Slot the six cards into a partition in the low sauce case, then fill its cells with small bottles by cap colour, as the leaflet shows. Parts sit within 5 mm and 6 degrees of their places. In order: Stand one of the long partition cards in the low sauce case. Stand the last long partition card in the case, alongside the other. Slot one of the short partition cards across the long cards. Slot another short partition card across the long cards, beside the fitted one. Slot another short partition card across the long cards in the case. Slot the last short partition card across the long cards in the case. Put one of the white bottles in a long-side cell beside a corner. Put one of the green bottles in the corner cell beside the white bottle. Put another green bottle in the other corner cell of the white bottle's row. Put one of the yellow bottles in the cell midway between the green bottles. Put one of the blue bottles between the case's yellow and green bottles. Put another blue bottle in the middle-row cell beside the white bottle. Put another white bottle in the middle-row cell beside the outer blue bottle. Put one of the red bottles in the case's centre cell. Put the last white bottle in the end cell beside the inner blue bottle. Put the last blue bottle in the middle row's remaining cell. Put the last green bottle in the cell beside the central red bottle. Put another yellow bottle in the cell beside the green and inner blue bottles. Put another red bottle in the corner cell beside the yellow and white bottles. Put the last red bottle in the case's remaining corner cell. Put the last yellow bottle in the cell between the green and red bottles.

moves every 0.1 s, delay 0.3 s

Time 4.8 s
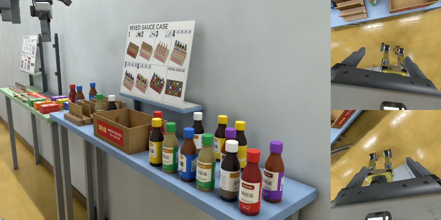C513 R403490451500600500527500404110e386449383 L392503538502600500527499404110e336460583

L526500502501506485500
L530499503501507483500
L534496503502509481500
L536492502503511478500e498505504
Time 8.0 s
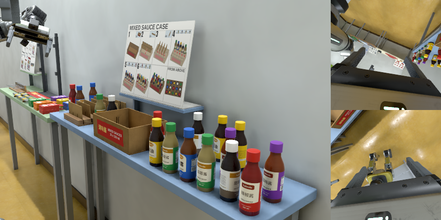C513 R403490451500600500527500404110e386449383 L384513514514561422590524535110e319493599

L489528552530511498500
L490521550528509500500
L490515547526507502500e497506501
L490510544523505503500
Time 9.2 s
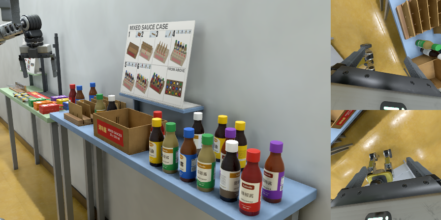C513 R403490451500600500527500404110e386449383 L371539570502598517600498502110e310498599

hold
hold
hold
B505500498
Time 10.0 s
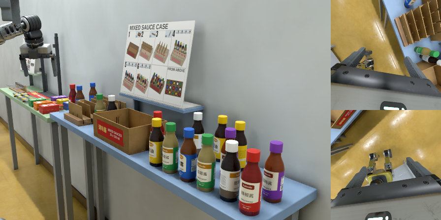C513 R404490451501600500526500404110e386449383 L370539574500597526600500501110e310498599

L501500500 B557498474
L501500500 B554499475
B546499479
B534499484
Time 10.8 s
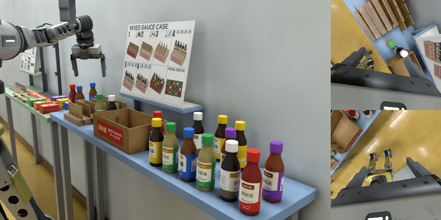C513 R440490449500600500514500401110e413449383 L423539575503597526599500488110e365498607

L500500501 B513501541
B518501553
R501500502 B521501562
L499500500 B522501568
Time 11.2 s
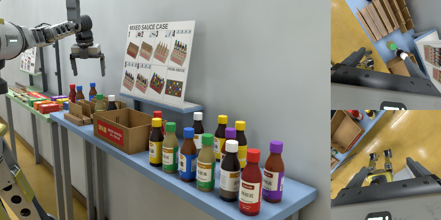C513 R443490454500600500520500402110e419449385 L419539579502597526600500494110e363498608

B523501572
B524501572
B523502569
B520502562
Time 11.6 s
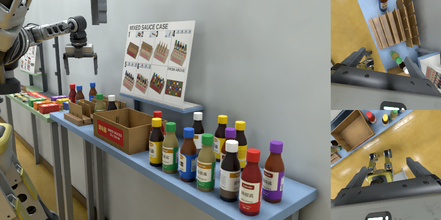C513 R455490473500600500538500407110e443449400 L407539591497597526599500513110e347498608

B517501553
B513500542
B509500529
R500500499 L501500500 B504500514
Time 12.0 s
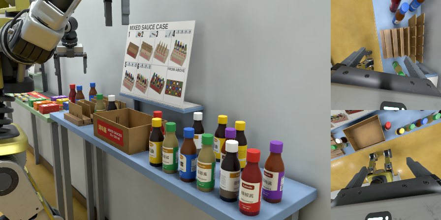C513 R463490495500600500556500417110e467449422 L392539601492597524595500533110e329498606

R499500498
R500500498
hold
hold
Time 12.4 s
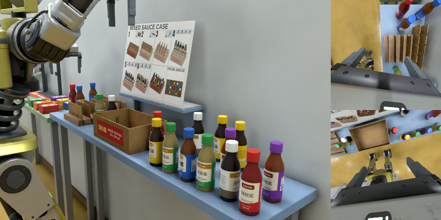C513 R465490503500600500562500421110e476449433 L386539603490597524592500539110e322498603

hold
hold
L508506505499498499460
L518513512497497498460
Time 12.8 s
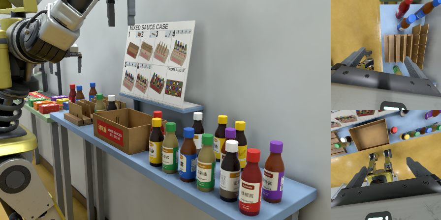C513 R465490502500600500562500421110e475449432 L386539603490597524592500539110e322498603

L527520518495495497460
L533524521495494497460
L536526523495494496464
L537527524494493496500
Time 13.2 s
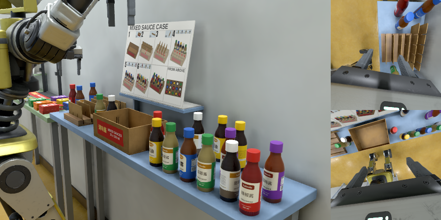C513 R465490502500600500562500421110e475449432 L392543606491597520591500542070e325498604

L537527524494493496500
L537526524494494496500
L536525524495494495500e531504505
L534524522495494495500
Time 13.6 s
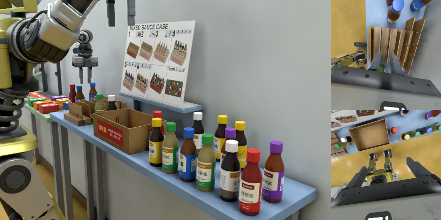C513 R465490502500600500562500421110e475449432 L407554616494599510586500552026e337499609

L527519518496495497500
L519513512497496498500
L510506506
hold
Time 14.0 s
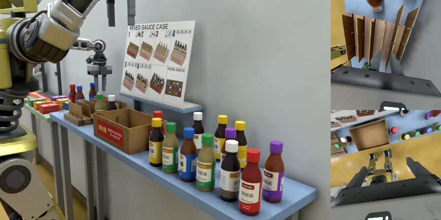C513 R465490502500600500562500421110e475449432 L422565626498600501581500559026e351501611

hold
hold
L500509500
L500519500
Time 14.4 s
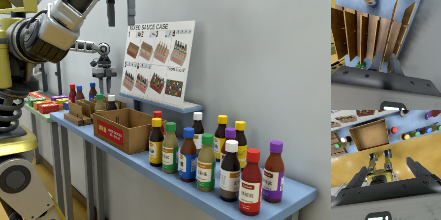C513 R465490502500600500562500421110e475449432 L426567628500600500579501561026e357503612

L499523500
L500521501
L500518500
L500515500
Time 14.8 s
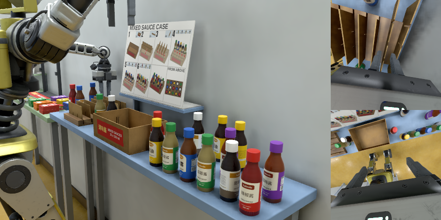C513 R465490502500600500562500421110e475449432 L426572628500600500579500561026e357505612

L500509500
hold
hold
L500500500
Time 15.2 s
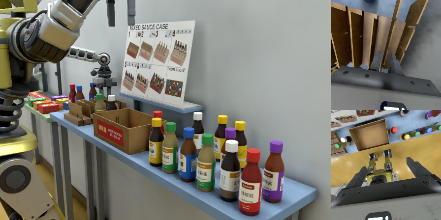C513 R465490502500600500562500421110e475449432 L426580628500600500579500561026e358508611

L500500500500500499474
hold
hold
hold
R501501499500500500460 L500498501
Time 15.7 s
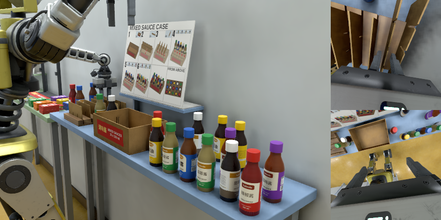C513 R465490502500600500562500421110e475449432 L426580628500600500579500561024e358508611

R507506493500502499460 L500490501
R515513485500505499460 L500480500
R523519476501507498480 L500468499
R528524470501508497500e506524467 L500460499
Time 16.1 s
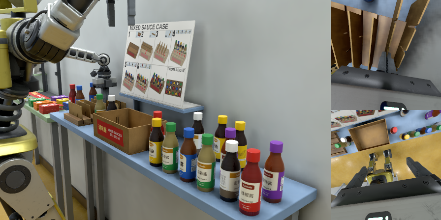C513 R465490502500600500562500421098e475450432 L426580628500600500579500561002e358508611

R530526468501509497500e504527465 L500453498
R530526468501510497500e507535468 L500449496
R530526467500510496500e508541470 L501448492
R531526467500509496500e504541471 L501451488
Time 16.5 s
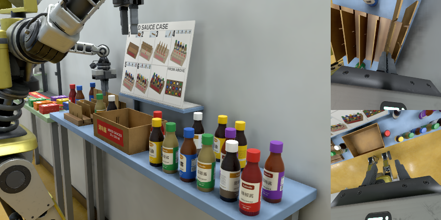C513 R474498493503600501554499416050e478457422 L426567628501600500579499561002e356504612

R531526468501509497500e498539472 L501461482500500501500
R530526468501510497500e496541475 L502474476
R531526468500510496500e495542478 L507485467e505491499
R531526467500509496500 L513491459e511490499
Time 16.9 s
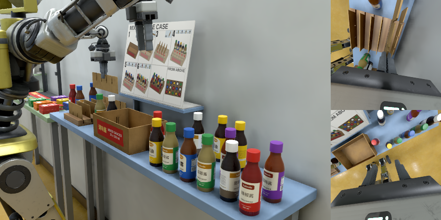C513 R487510478508600502541498409050e481474408 L426545625501600500579499561002e355496611

R531526467500509497500 L519493454
R531526467501510497500 L523493453
R531526467501510496500 L525493454
R531526467500509496500 L526492454
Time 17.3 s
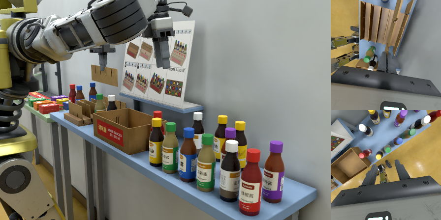C513 R500521464513599501527498404050e478492397 L429537611500600500579500561002e357492611

R532526467500509496500 L527492455
R532526468500510496500 L528492455
R531525468501510497500 L529492455
R531525467501509497500 L529493456e539488482
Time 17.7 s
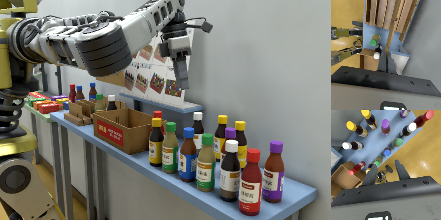C513 R513533449517598501513498401050e471506391 L439533590500600500579500561002e370489609

R531525467501509496500e490504494 L528493456
R530524469500509496500e494499496 L528492456
R524518476500507497500e497500498 L528492456
R516512484501505498500 L527493459
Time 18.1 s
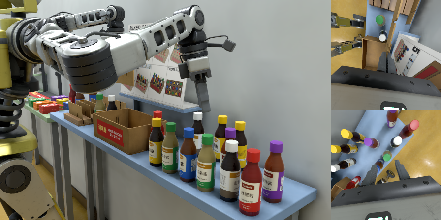C513 R526545435521598499499499400050e465513388 L451530571500600500579500561002e388485603

R509506492 L522499465
L517508473
R500499501499500499500 L513525480
R500499501 L510540486
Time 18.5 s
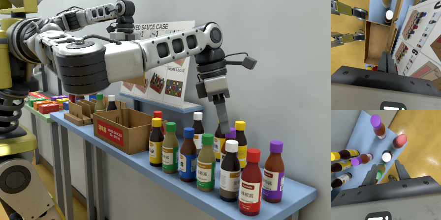C513 R536553424525597497488500401050e463513387 L463527552499600500579500561002e404481591

L507548490
L504549494
L501539498
L500527500
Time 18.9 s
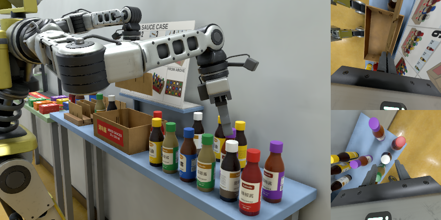C513 R537553424526597496487500401050e463513387 L469537542500600500579500561002e412485585

L500513500
L500504500
hold
hold
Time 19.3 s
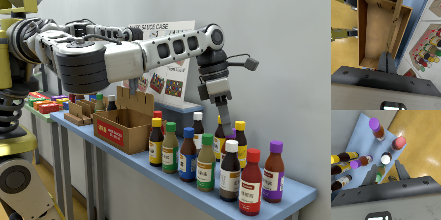C513 R537553424526597496487500401050e463513387 L470554540500600500579500561002e414494585

L501505499
L501510498
L501515498
L500517499
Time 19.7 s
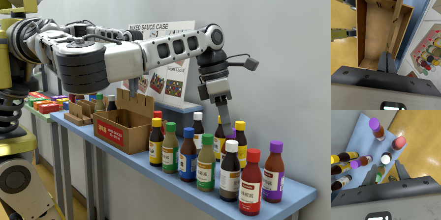C513 R537553424526597496487500401050e463513387 L470555540500600500579500561002e414495585

L500519500
L500520500
L500520500
L500521500
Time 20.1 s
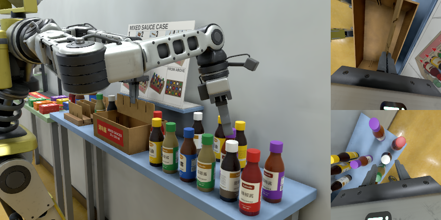C513 R537553424526597496487500401050e463513387 L471562540500600500579500561002e414498584

L500521500
L500520500
L500519500
L500518500
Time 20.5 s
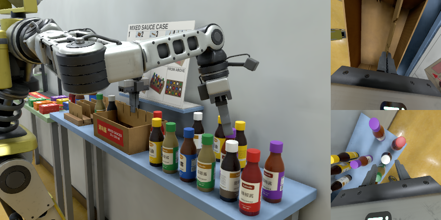C513 R537553424526597496487500401050e463513387 L471571540500600500579500561002e415502584

L500514500
L500510500
hold
hold
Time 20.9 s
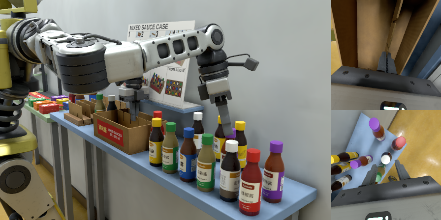C513 R537553424526597496487500401050e463513387 L471579540500600500579500561002e415507583

hold
L500500500500500500518
hold
hold
hold
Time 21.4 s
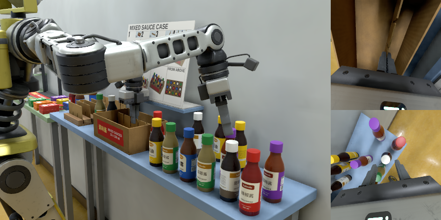C513 R537553424526597496487500401050e463513387 L471581540500600500579500561002e415508583

L500494500
L500482500
L499467502501500499500
L497456504
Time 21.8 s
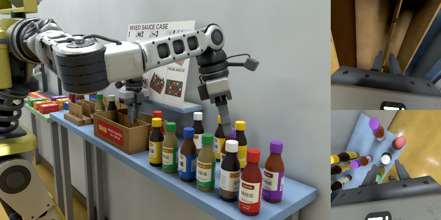C513 R537553424526597496487500401050e463513387 L471581540500600500579500561020e415508583

L494451509501499499506
L490452516501499499500
L485459524501500499500
L479467532501500499500
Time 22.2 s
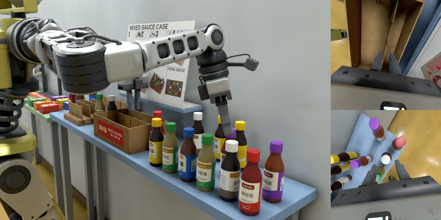C513 R537553424526597496487500401050e463513387 L470565541501600501579498561021e414501585

L475477538501500499500
L472486542501500499500e461491526
L471495543501500499500e459495524
L471501544501500499500
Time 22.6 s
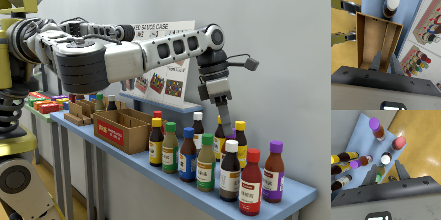C513 R537553424526597496487500401050e463513387 L462548553504600502579495562026e405491593

L471505544502500499500
L471507544
L472508544501500499500
L472509544501500499500
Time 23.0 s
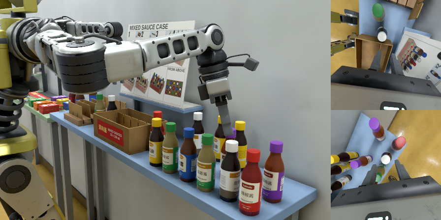C513 R537553424526597496487500401050e463512387 L450546572506600504579493561026e386490604

L474509545502500499500
L476508546
L478508548501500499500e466504501
L481508549501500498500
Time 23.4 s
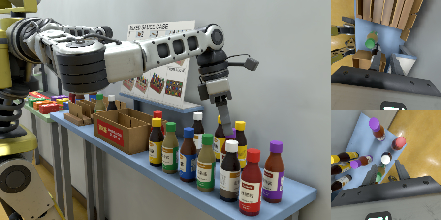C513 R537553424526597496487500401050e463512387 L438550591508600506579490561026e367493610

L488507549502500498500
L497507549
L504511545501500499500
L507519538501500499500
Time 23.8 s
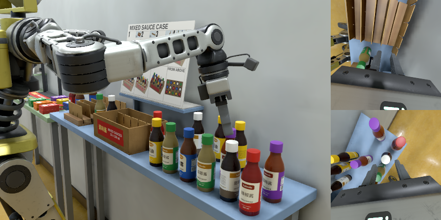C513 R537553424526597496487500401050e463512387 L429554612510599507578487561026e352496611

L507523527502500499500
L504523514
L502517504
L501508501
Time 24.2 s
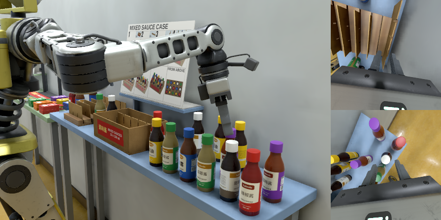C513 R537553424526597496487500401050e463512387 L431560631512599508578486561026e353499612

hold
hold
L500500499
L501505500
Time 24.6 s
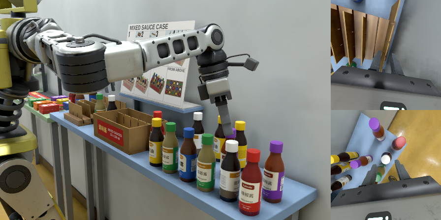C513 R537553424526597496487500401050e463512387 L432566633512599510578485560026e355501612

L502513501
L503519502
L503521502500500499500
L503519502
L502517501
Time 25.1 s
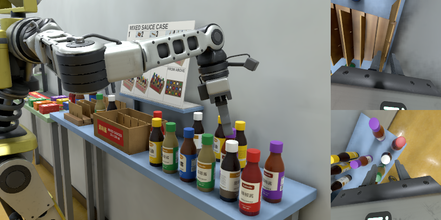C513 R537553424526597496487500401050e463512387 L432569633512599510578485561026e356502612

L501512501
hold
hold
hold
